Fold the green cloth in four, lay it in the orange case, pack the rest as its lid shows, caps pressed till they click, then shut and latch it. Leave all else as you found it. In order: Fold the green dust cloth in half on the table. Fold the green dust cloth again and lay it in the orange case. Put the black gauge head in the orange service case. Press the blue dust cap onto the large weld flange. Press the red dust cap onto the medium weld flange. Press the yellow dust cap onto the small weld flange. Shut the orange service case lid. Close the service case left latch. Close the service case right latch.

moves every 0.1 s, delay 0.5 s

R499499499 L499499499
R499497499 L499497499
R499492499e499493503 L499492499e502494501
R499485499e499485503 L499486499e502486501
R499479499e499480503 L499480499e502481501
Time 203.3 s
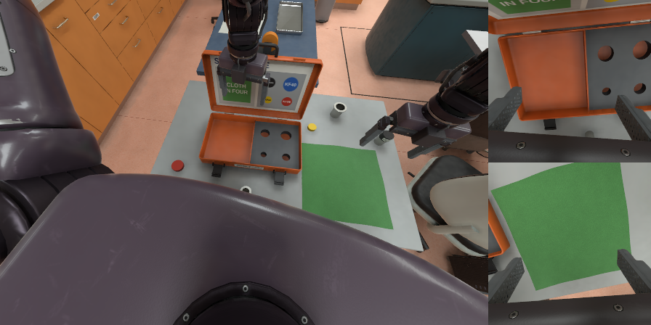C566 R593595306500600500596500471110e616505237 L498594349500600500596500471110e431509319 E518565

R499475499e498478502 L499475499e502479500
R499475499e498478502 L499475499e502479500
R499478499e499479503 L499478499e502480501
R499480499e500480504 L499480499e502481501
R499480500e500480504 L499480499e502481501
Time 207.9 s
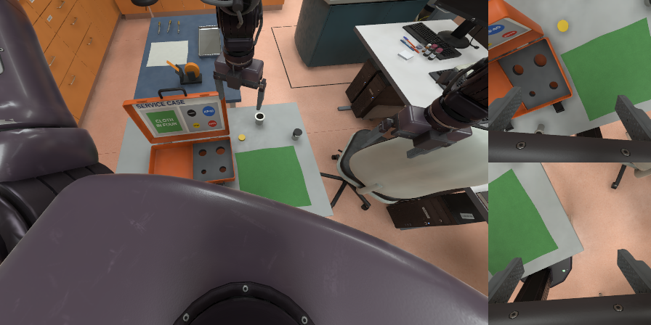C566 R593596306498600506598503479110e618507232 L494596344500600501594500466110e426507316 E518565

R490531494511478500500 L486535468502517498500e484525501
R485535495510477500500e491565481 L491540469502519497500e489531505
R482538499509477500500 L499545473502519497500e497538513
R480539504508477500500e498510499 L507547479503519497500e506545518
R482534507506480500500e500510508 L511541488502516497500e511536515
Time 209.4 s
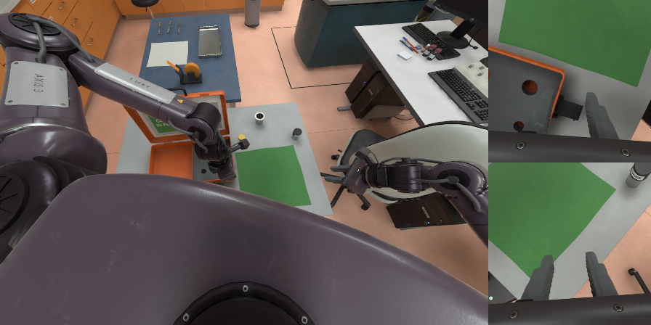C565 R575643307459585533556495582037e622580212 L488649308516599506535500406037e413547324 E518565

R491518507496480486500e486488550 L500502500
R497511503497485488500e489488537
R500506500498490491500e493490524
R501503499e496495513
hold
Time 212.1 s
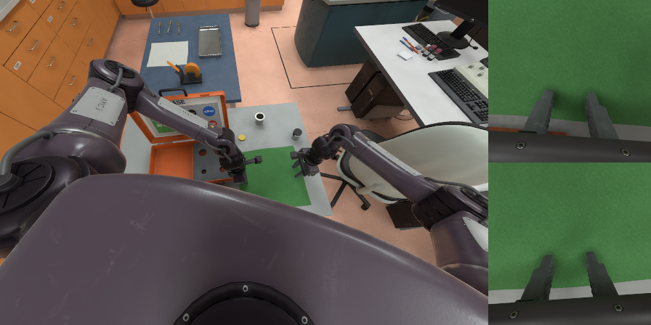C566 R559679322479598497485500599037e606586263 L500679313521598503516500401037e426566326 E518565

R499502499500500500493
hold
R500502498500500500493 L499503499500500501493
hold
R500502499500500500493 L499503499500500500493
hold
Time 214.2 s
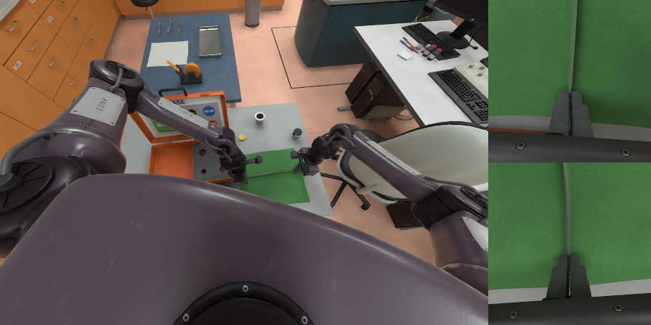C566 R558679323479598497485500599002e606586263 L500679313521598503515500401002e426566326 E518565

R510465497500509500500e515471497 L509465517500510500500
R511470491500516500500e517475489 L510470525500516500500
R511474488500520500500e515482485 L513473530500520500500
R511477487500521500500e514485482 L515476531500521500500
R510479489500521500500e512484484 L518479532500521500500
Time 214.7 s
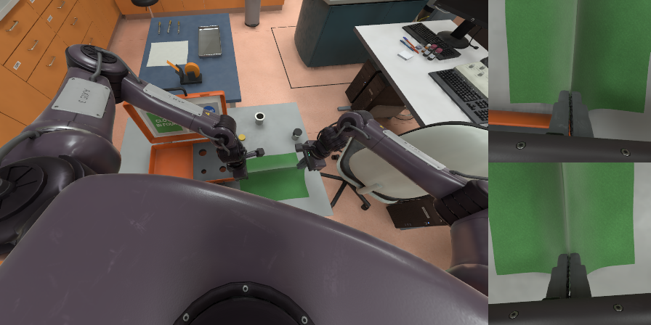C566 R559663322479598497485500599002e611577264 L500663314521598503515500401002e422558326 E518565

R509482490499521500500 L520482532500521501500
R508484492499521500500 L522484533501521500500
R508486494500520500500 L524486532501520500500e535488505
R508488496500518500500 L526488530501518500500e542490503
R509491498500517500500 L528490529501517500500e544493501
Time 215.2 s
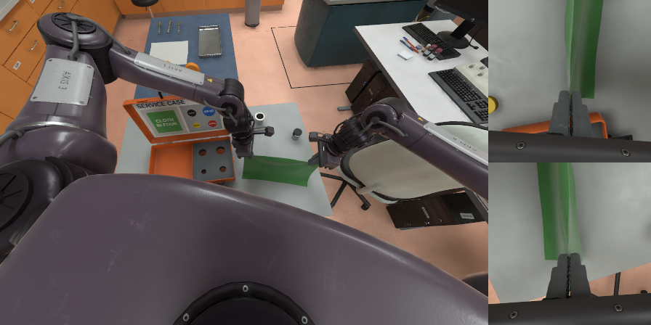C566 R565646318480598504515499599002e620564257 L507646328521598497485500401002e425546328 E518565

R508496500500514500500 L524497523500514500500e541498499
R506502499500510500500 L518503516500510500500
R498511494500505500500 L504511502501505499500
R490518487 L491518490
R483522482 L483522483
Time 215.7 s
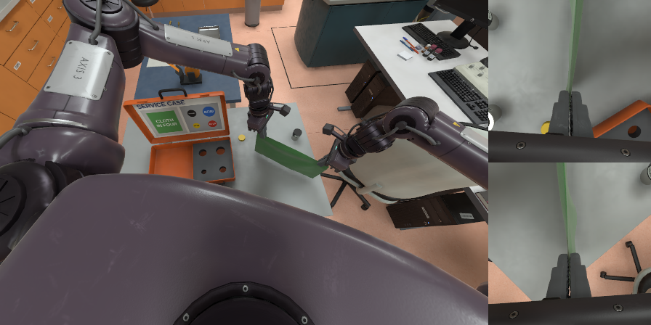C566 R570638315482598511551500586002e625560248 L519638346518598489448500414002e442539331 E518565

R482523480 L481524480
R482524479 L481525479
R482525479 L481525479
R482525479 L481525479
R481525479 L481525479
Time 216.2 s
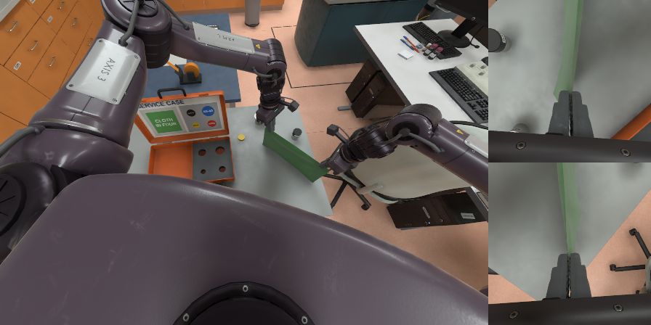C566 R571642312484598513564500577002e625561245 L525642351516598487435500424002e452540331 E518565

R481524479 L481524479
R482524479 L482523480
R483522480 L482522480e494509499
R483521481 L482522480e495509499
R484521481 L483521481e493512498
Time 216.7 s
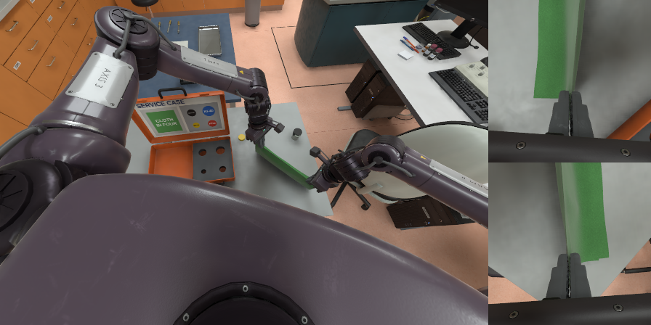C566 R562656301484598513564500577002e624568243 L516656340517598487435501424002e443548331 E518565

R484521481 L483520481e488519496
R485516482 L485515483e486519495
R487510485 L487511486e489513496
R492504491 L492505491
R498501496
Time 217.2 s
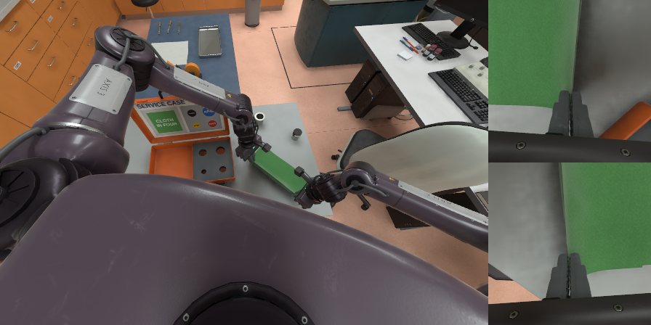C566 R552669291484598513564500577002e622575242 L507669329516598487435501424002e438554330 E518565

hold
hold
L499499500
hold
hold
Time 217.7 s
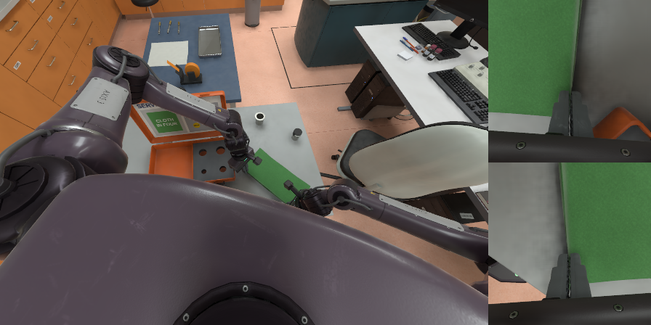C566 R546677283484598513564500577002e620580241 L500677321517598487436501424002e432561328 E518565

L498499500
L499499500500500501500
L499499499
R500500499
hold
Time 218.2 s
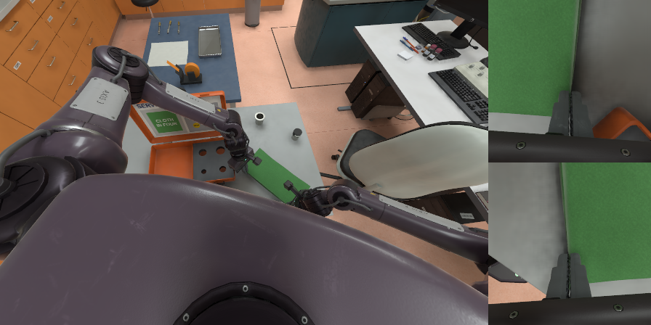C566 R545677282484598513564500577002e620580241 L500677321517598487436501424002e431561328 E518565

R499499499500500500522 L499499500500500500522
hold
R500499499
hold
L500499499
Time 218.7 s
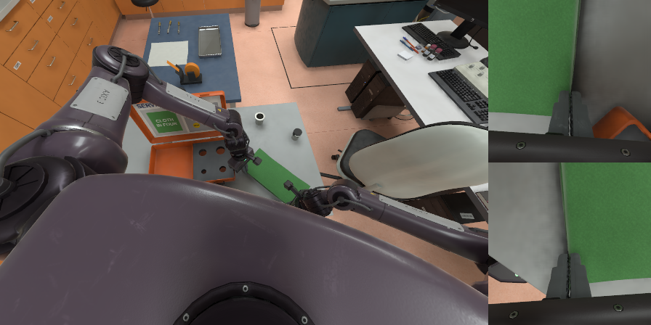C566 R545677283484598513564500577002e620580241 L500677321516598487436500424002e431561328 E518565

hold
hold
hold
hold
L499499499
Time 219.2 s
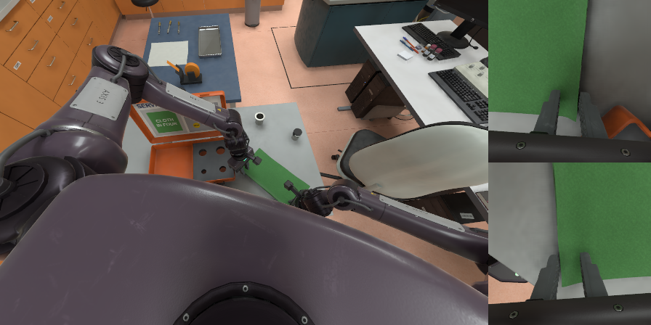C566 R546677282484598513564500577024e620580241 L500677321516598487436500423024e431561328 E518565

R499498499500500500513 L499497498500500500513
R497490496 L497490496500499500500
R495480496500497499500 L496481494500496499500
R495475503500489499500 L500476493500488499500
R496474513500480500500 L506476493500480500500
R498478522500475500500 L511479493500475501500
R499485526500473500500 L514483491500473500500e502501500
R499490527500473500500 L516487489500473500500e506501502
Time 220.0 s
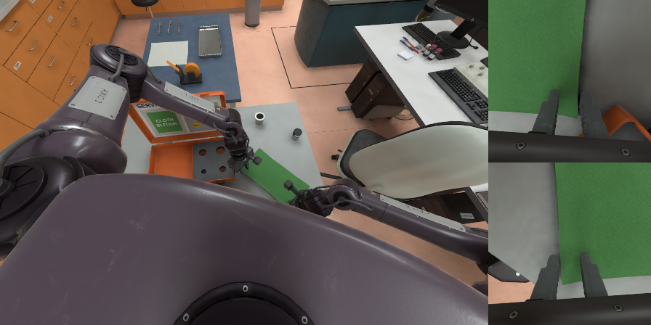C566 R545675282484598513564500577024e620580241 L499675321516598486436500423024e430559328 E518565

R499493527500473500500 L516490489500473500500
R499495526500472500500 L516493488500473500500
R498497525500472500500 L516496488500472500500
R499499525500473500500 L516499488500472500500
R499501526500473500500e482492531 L516501488500473500500e523512502
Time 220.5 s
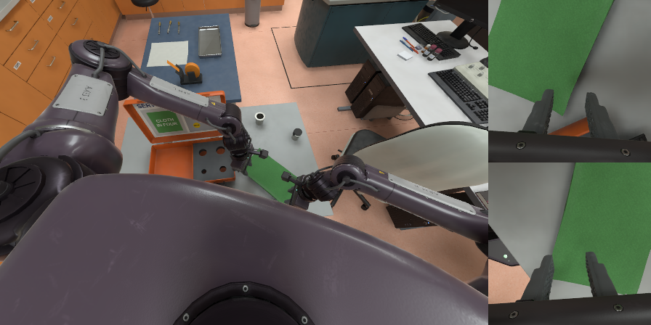C566 R544663290481598507532500595037e620576250 L504663317520598494469500405037e426557327 E518565

R500502527500472499500 L516503488500473500500e526513501
R500503528500472499500 L516506488500472500500e527516499
R499506528500473500500 L516510487500473500500e528520496
R499510528501475500500 L515513488500475500500e527520494
R500513522501480500500 L511514490500480500500e521517494
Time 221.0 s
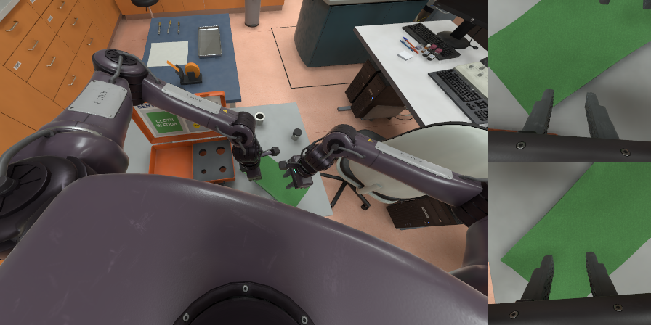C566 R543661305479598496479500598037e612573264 L513660311520598505522500402037e433563328 E518565

R500513514501486500500 L507512494500485499500e514511495
R500508506501493500500 L502507497500492500500e506506497
R499502501 L500502498
hold
R500500498500500500500
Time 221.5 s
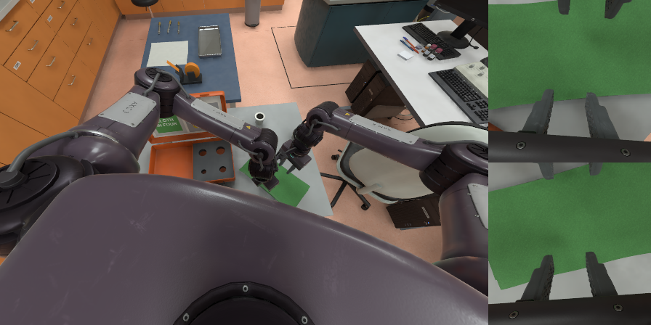C566 R542664321485598486433500574037e599569280 L522665305515598514567500425037e448572327 E518565

hold
R500499499
R499501499 L499501499
R499509499 L500509500
R500518498 L501518501
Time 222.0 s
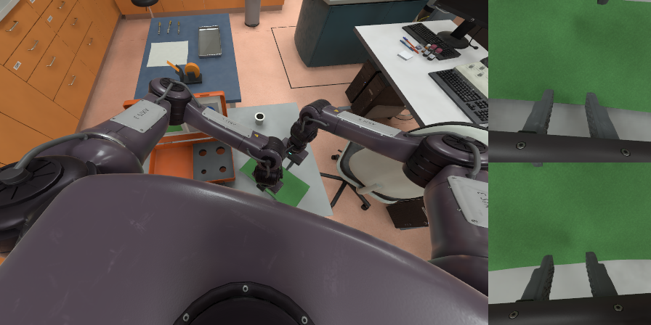C566 R542669325487598484424500565037e593570283 L524668303513598516576500436037e452576325 E518565

R500520499 L502521501
R500518500 L501518500
R500514499 L500513499
R499508499 L499509499
R499503498 L500504499
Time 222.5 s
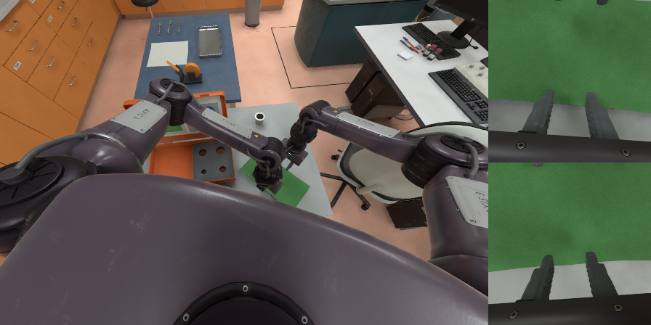C566 R542670325486598484424500565037e593571284 L524670304513598516576500435037e452577325 E518565

R500503498
hold
hold
R500503498500500500493 L500503499500500500493
hold
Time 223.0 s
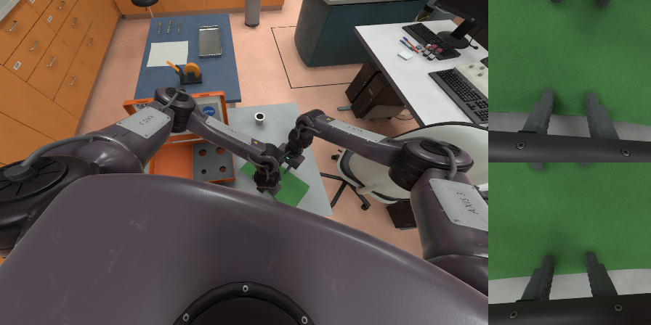C566 R543679325486598484424500565037e590575284 L525679304513598516576500435037e453581323 E518565

L499503499500500499493
hold
R500503498500500500493 L499503500500500500493
hold
R500503498499500500493 L500503499500500500493
hold
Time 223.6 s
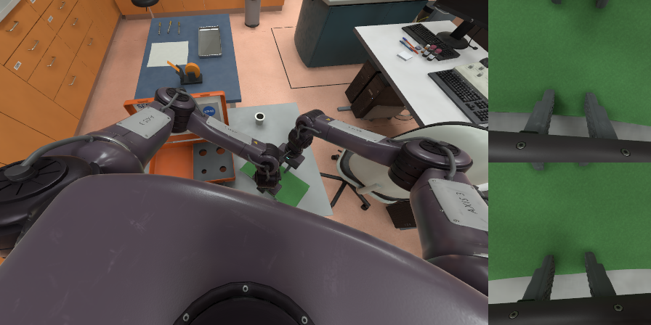C566 R543679326487598485424500564031e590575284 L525679305514598516576500435031e453581324 E518565

R500503498500500500493 L499503499499500500493
hold
R501503498500500500496 L499503499500500500495
hold
R501503498500500500497 L498503499500500500497
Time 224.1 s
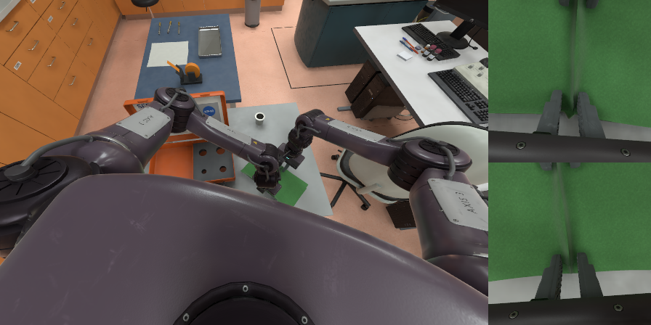C566 R543679326487598484423500564017e590575284 L525679305514598516576500435018e453581324 E518565

hold
L498503500
hold
L498503500500499501497
hold
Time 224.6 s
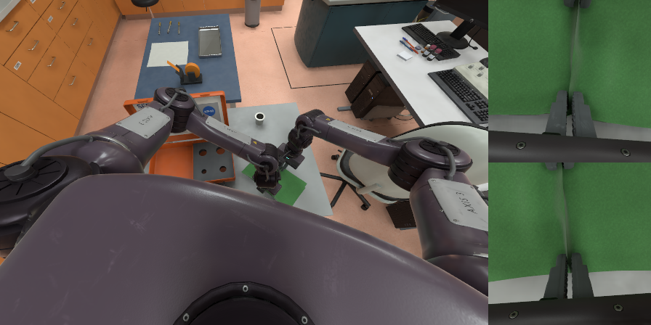C566 R543679326487598485423500564003e590575284 L525679305514598516576500435002e453581324 E518565

hold
R500493498 L498493500e501494503
R500482498 L498482500e500490505
R500473500 L499473500e499488506
R499468499 L498469498e498487506
R497462499e505474506 L497463498e497484507
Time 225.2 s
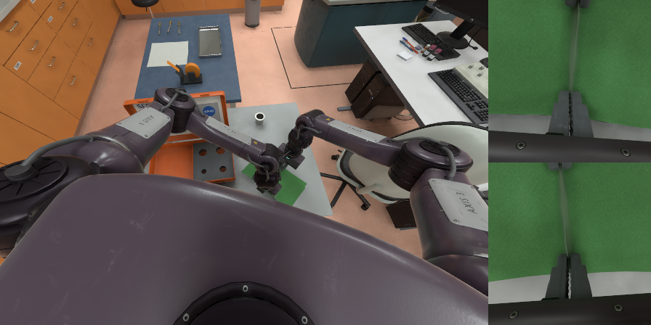C566 R543679326486598485423499564003e590575284 L525679305514598516576500436002e453581324 E518565

R494458499499501500500e503463509 L495459500500501500500e495480508
R493459499499504500500e502462508 L490459503500504500500
R493461498500509500500e505470502 L486461505500509501500e485470510
R493464496500516500500e509476497 L483465507500516501500e477463510
R493468493500522500500e511482494 L480469509500522500500e465468505
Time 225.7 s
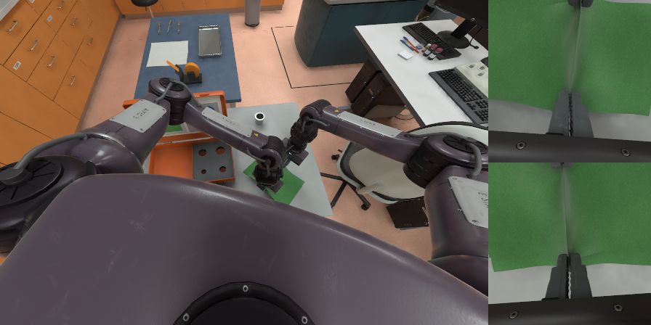C566 R542666325486598485423499564003e594570283 L524666304514598516576500436002e452576325 E518565

R491473492500525500500e511491492 L479472511500525500500e457476501
R489476492500525500500e509491493 L478475513500525500500e458480496
R487477492499525500500e505487496 L478478514500525500500
R484478492499525500500e503492498 L477479515500525500500
R481480492500525500500e502498500 L476480515500525500500
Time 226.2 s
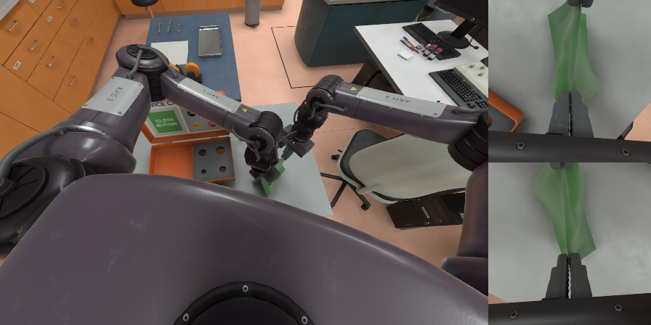C566 R539645324484598487437500578003e598552284 L517645307516598513563500422002e445560330 E518565

R478482492500523500500e497499503 L475481514500523501500
R479485494500518500500e494493506 L478485512500518501500
R483490496500513500500e490489507 L482491509500513500500
R490494498500507501500e493491504 L490495505500507500500
hold
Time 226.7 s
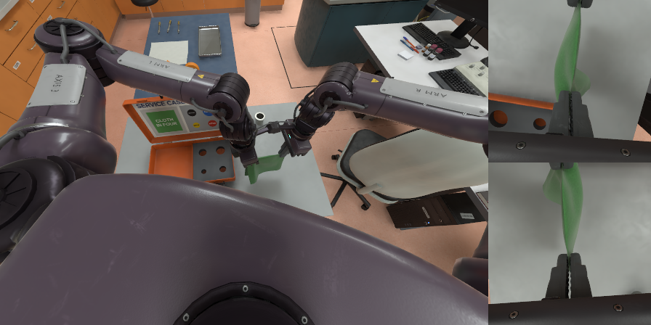C566 R532632320480598496480500598003e603545281 L505632315521598504520500402002e422549327 E518565

hold
R502500499500500500500
hold
hold
L500500498
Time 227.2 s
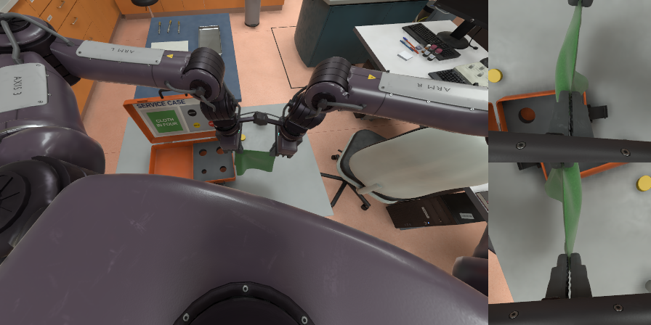C566 R523626318479598501506500600003e601542283 L496626320521598498494500400002e410544320 E518565

L501500497
hold
hold
hold
hold
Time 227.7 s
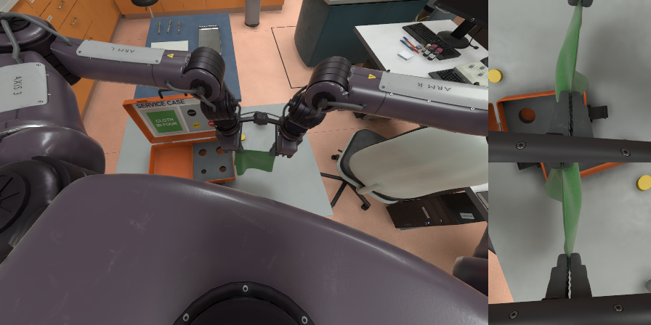C566 R523626318479598501506500600003e601542283 L496626320521598498494500400002e409544320 E518565

hold
B499502503
B497509514
B494518530
B490527545
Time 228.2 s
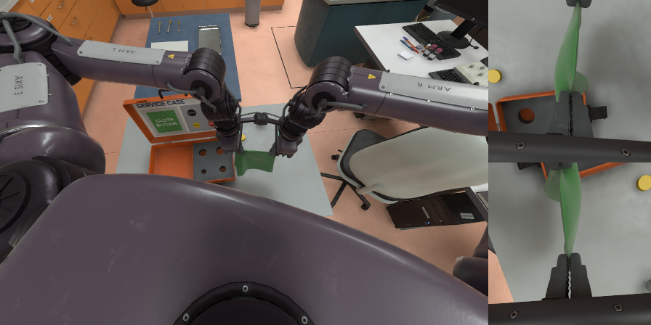C566 R523626318479598501506500600003e601542283 L496626320521598498494500400002e409544321 E518565

B487535556
B485540564
B483542568
B483541569
B484539565
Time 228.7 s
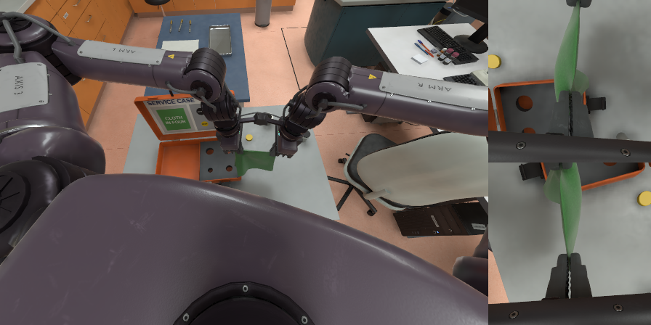C566 R522626318479598501506500600003e601542281 L495626320520598498494500400002e410544322 E518565

B487534557
B489528546
B493520533
B496511518
hold
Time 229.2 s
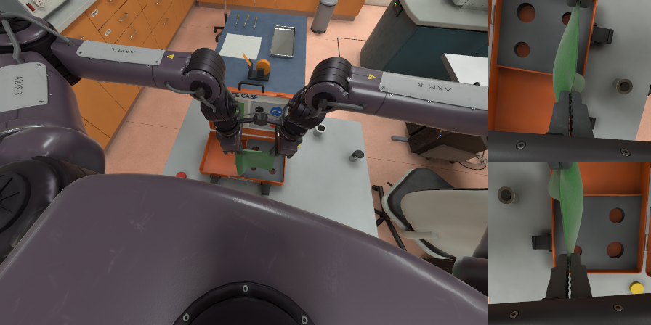C566 R524626318480598501506500600003e606542279 L496626319521598498494500400002e415544322 E518565

hold
hold
hold
hold
hold
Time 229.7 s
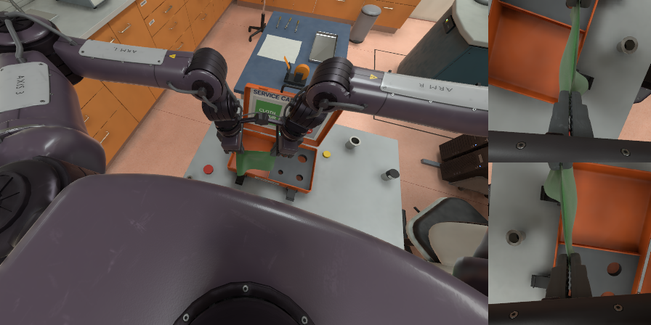C566 R525626318480598501506500600003e603542282 L497626320522598498494500400002e412544321 E518565

hold
hold
hold
hold
hold
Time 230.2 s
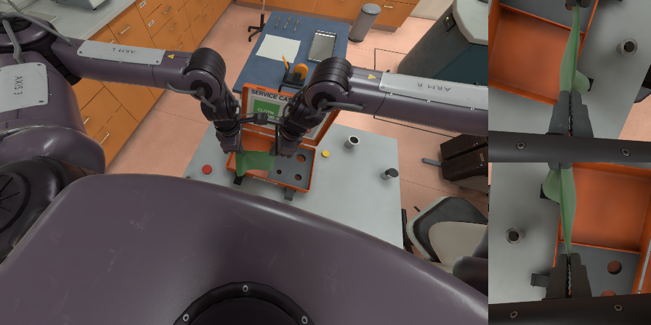C566 R523626318479598501506500600003e601542283 L496626320521598498494500400002e410544321 E518565

E499500
E484498
E456495
E426492
E408490
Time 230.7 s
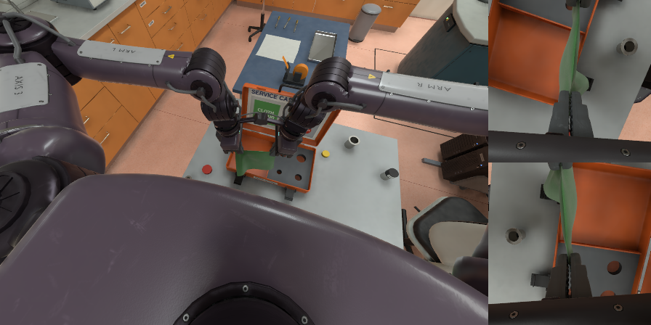C566 R523626318479598501506500600003e601542283 L496626320521598498494500400002e409544321 E518565

E410490
E434492
hold
hold
hold
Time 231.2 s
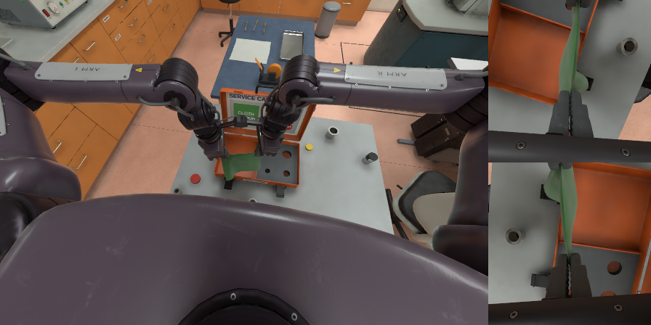C564 R506626321480598497485500599003e589542302 L479626317521598503515500401002e394545300 E506564

hold
hold
hold
R500499498500501500500 L500499499500501500500
R495497494500504500500 L494497498500504500500
